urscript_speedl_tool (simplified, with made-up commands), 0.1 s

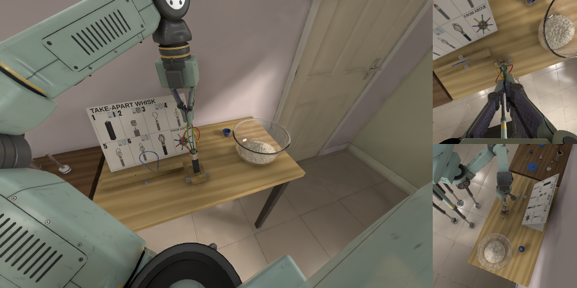R -82 227 358, 3 100 0, 100 -3 -4, 2. Base. Camera 543, 0 69 73, 100 0 0

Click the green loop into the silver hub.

speedl(in_tool([-0.001, 0.000, 0.022, 0.00, 0.00, 0.00]), a=5)
rq_move(255)
set_base([0.000, 0.000, 0.00])
